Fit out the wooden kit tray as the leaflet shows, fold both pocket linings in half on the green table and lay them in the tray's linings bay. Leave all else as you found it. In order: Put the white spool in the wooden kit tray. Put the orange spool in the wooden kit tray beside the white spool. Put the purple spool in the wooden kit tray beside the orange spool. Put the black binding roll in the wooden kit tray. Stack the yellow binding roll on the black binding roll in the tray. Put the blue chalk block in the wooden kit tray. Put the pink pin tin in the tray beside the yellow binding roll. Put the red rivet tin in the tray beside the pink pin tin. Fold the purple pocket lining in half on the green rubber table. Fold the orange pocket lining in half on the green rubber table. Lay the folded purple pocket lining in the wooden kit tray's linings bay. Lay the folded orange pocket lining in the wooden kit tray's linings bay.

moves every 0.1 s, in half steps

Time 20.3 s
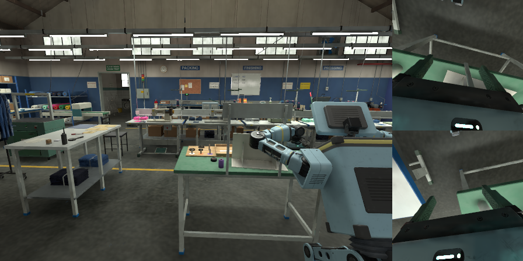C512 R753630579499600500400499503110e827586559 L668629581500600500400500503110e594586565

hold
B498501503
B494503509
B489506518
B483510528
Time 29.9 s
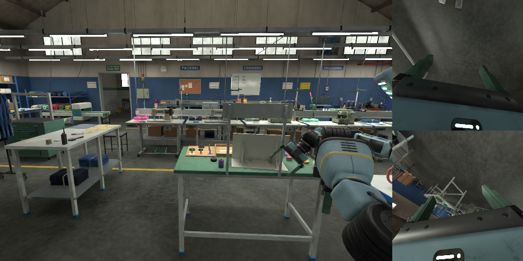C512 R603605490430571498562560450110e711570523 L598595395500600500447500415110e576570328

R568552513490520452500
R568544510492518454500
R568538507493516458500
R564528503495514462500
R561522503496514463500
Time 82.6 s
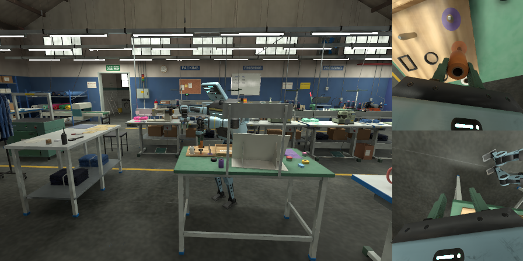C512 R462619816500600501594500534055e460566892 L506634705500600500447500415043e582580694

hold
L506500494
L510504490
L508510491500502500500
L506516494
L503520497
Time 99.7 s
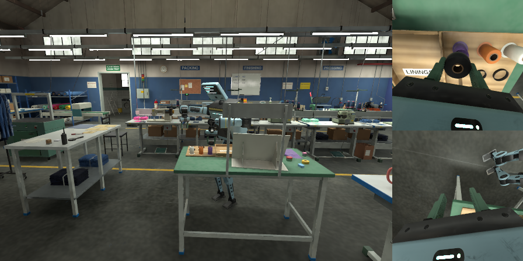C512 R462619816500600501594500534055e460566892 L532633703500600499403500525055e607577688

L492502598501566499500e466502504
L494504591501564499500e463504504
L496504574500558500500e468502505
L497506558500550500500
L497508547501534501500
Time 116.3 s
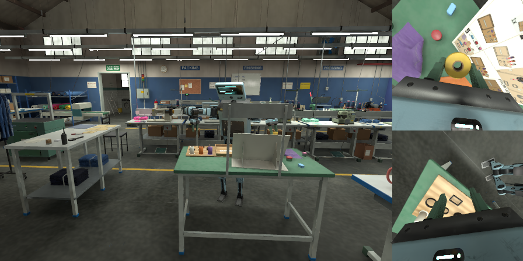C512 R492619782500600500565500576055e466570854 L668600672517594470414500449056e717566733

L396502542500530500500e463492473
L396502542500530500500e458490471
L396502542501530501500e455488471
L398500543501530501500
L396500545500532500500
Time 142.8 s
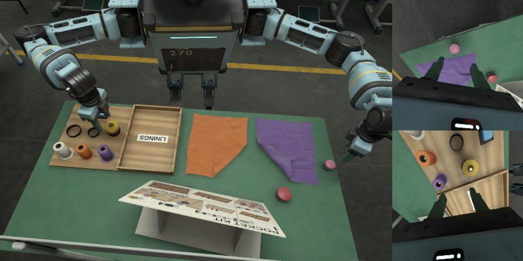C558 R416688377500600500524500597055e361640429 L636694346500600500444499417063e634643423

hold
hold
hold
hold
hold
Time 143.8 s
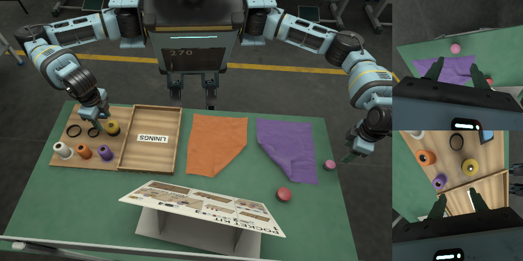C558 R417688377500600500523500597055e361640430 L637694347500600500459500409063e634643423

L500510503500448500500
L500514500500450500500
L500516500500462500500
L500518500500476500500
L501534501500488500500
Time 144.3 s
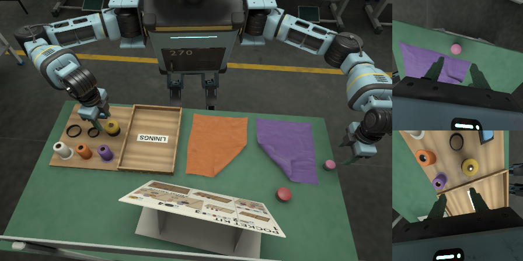C558 R417688377500600500523500597055e361640430 L637698347500600500493500400063e634645424

L500550503
L500548503
L500532500e500504500
L500516500
L499504499
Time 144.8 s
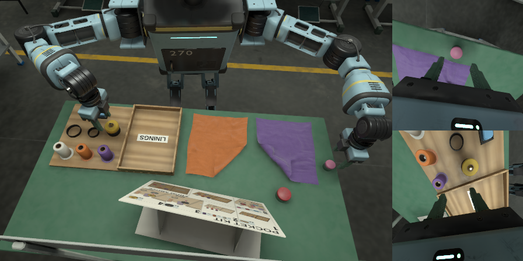C558 R417688377500600500523500597055e361640429 L637707347500600500494500400063e634647424

hold
hold
hold
L501510501
L500522503
L502538504
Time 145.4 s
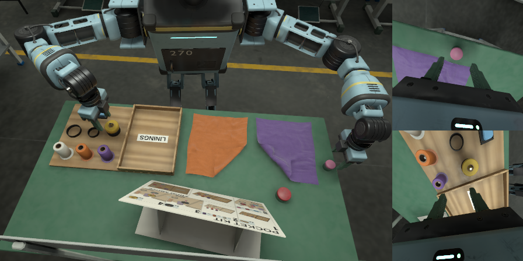C558 R417688377500600500523500597055e361640429 L637710348500600500494500400063e634648424

L502550504
L503552503
L501548501
L500540500
L499538501
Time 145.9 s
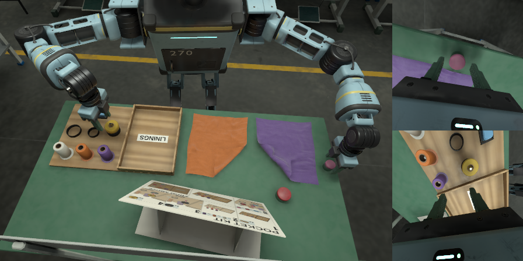C558 R417688377500600500523500597055e361640429 L637723348500600500494500400063e633653423

L500530500
L500522500
L500512500
hold
hold
L500500500500500500470
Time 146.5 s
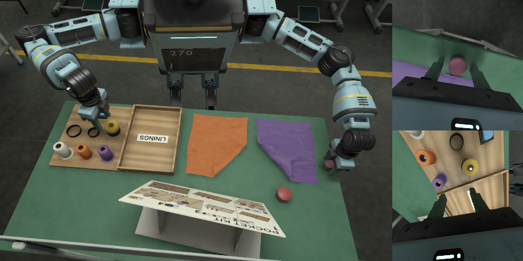C558 R417688377500600500523500597055e361640429 L637727348500600500494500400063e632655423

hold
hold
hold
hold
hold
L500500500500502500496
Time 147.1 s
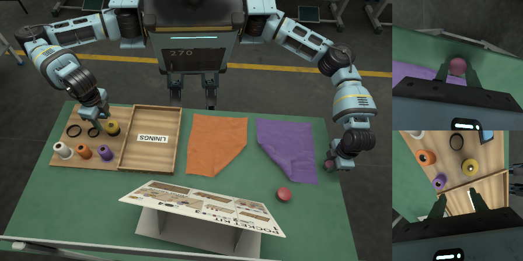C558 R417688377500600500523500597055e361640429 L637727348500600500494500400036e632655423

hold
hold
L500486500
L500468500
L500440500e507472507
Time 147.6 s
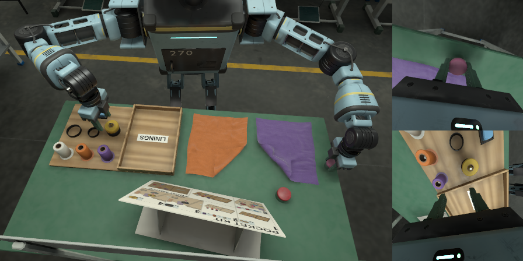C558 R417688377500600500523500597055e361640429 L637723348500600500493500400036e633654423

L499418501e509462508
L490400499
L479400500
L456410498501506501500
L432430498501516501500
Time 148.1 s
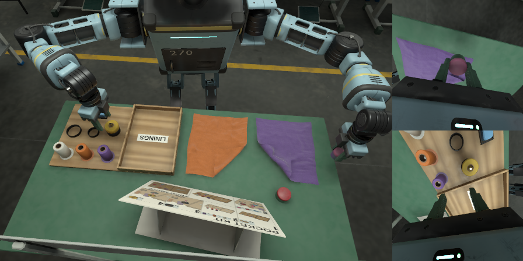C558 R417688377500600500523500597055e361640429 L632700348500600500491500400036e635645425

L411456498500524500500
L395478497500528500500e489490485
L389492497501528501500e483492474
L388498496501526501500e479496470
L387500498500526500500e474500463
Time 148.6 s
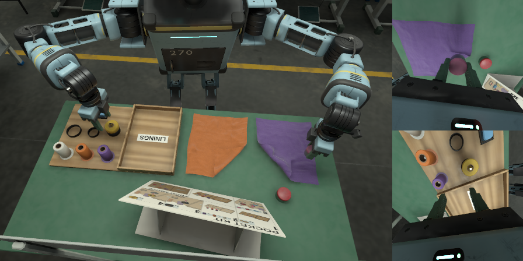C558 R417688377500600500523500597055e361640430 L605693348500600500468500405036e631643419

L387500498500526500500e471500463
L388500499500526500500e467500459
L388500499501526501500e461500457
L389500497501526501500e455500454
L389498497499526501500e451498453
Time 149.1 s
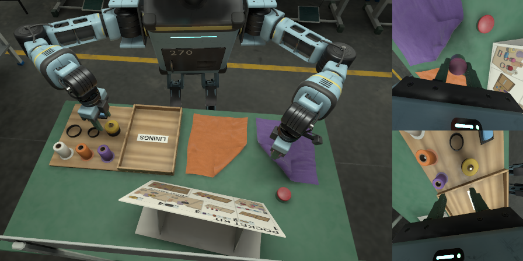C558 R417688377500600500523500597055e361640430 L571693347500600500443500418036e621642408

L388500499499526501500e444500452
L389500497500526500500e438500452
L389500497500526500500e432498453
L388504499500526500500e428502454
L388498496499526501500e423498457
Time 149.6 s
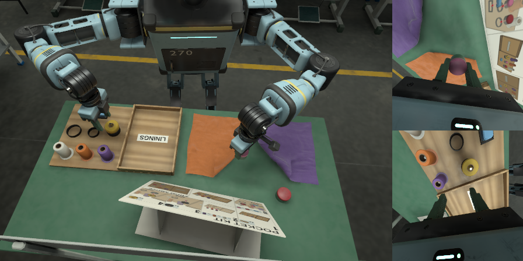C558 R417688377500600500523500597055e361640429 L544693347500600500426501432036e603642395

L389498497500526500500e420498463
L388498499500526500500e412498466
L390500500500524500500e408500471
L388500499499526501500e404500475
L391502499499526501500e404500481
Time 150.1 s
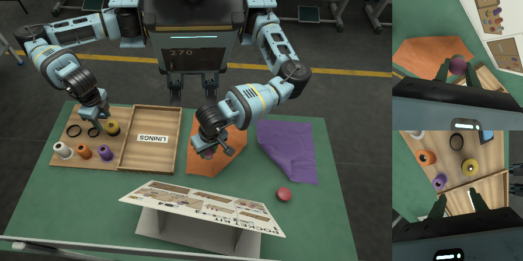C558 R417688377500600500523500597055e361640430 L511693346500600500411500454036e579642386

L398500497500524500500e403498488
L409498499500520500500e413498495
L433498499499516501500e436498499
L460500499499510501500
L482500500
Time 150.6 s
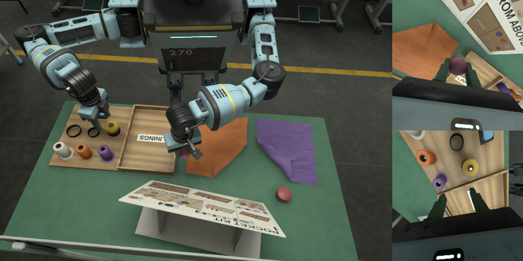C558 R416688377500600500523500597055e361639430 L492693346500600500405500468036e559641385

hold
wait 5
L501498501
hold
hold
hold
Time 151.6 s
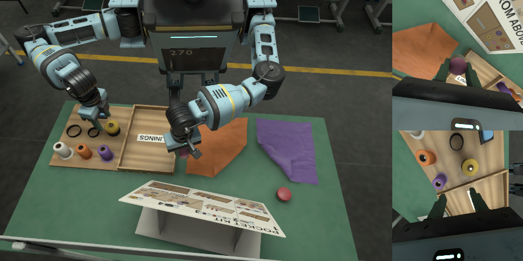C558 R417688377500600500523500597055e361640430 L493693346500600500405500468036e558642385

B500499497
B498494487
B496488473
B494482459
B493477447
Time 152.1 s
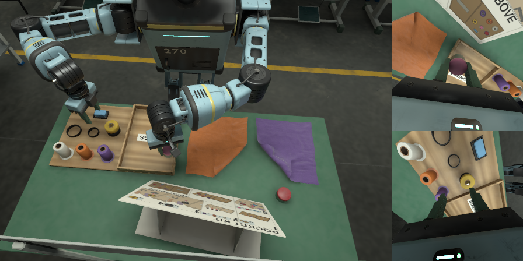C558 R402688387500600500532500595055e354640441 L474693349500600500403500477036e547642382

B491473437
B490470430
L499500501 B489469427
B489469426
B489470428
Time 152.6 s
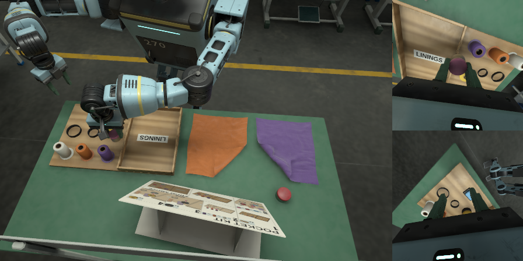C558 R364688423500600500556500583055e333640486 L424693367500600500400500504036e504642379

B490472434
B491475441
B493479451
B495484463
B497490477
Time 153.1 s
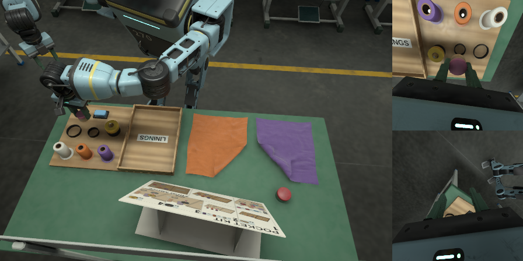C558 R344688454500600500571500571055e325640526 L392693387500600500403500522036e470642386

B499496490
hold
hold
hold
hold
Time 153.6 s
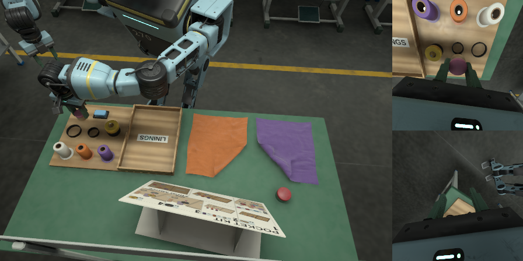C558 R344688455500600500571500570055e325640528 L391693388500600500403500523036e468642386

hold
hold
hold
L500510497
L501522496
L501542496
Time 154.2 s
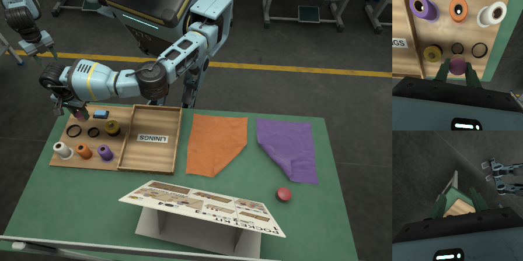C558 R344688455500600500571500570055e325640529 L391697387500600500403500523036e468643386

L501556496
L501566499500502500500
L500566500
L500566500
L499562499
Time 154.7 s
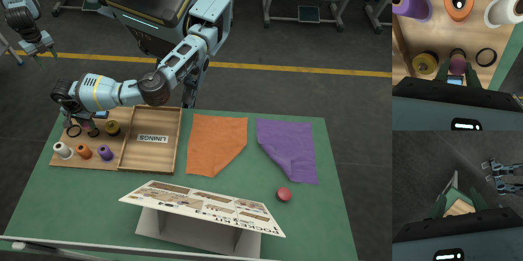C558 R344688455500600500571500570055e325640529 L391714387500600500403500524036e468653387

L500548500e499518504
L500530500
L500512500
hold
L501500499
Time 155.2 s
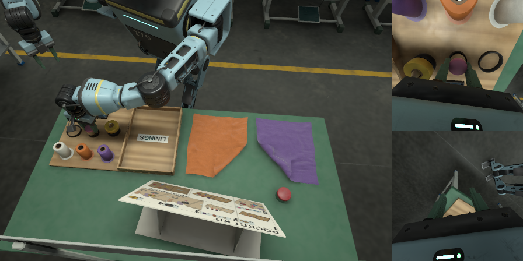C558 R344688455500600500571500570055e325640529 L391720387500600500403500524036e467656387

hold
hold
hold
L500504503
L500508506
L500512506
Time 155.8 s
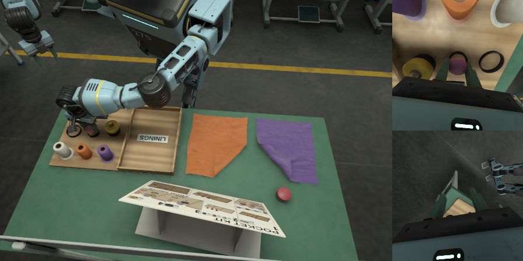C558 R344688455500600500571500570055e325640529 L392721388500600500403500524036e467656387

L500514503499498501500
L500514500
L500512500500500500500
hold
hold
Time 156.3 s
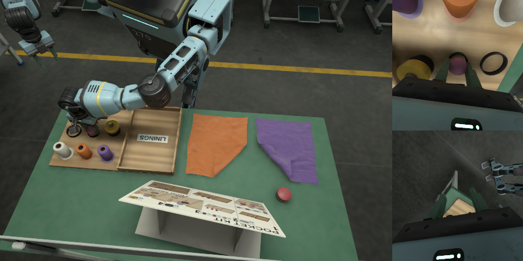C558 R344688455500600500571500570055e325640529 L391724388500600500403500523036e467658388

hold
L500500500500500500513
hold
hold
hold
L500492500
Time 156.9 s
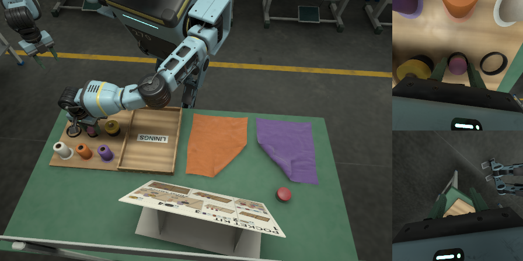C558 R344688455500600500571500570055e325640529 L391724388500600500403500523049e467658388

L500480500
L501456499
L500428500
L500406500
L500396500e500440494
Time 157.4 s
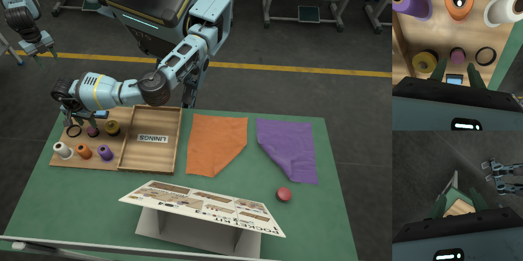C558 R344688455500600500571500570055e325640529 L391712388499600500403500523049e468651386

L500390500e497436497
L500388500e496438502
L504390498
L512390495
L532402486499494499527
